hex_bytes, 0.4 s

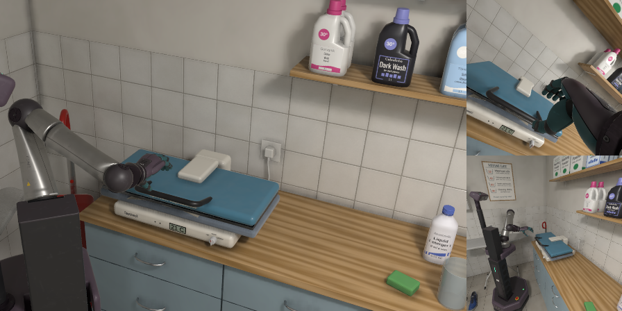R -202 832 1466, 22 82 53, 32 -57 76, 62, tips 15 8 124, 21 85 125, 4 85 126, -12 86 122, -27 88 109. Camera 1134, 2 45 89, 100 -5 0

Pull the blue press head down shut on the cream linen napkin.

done
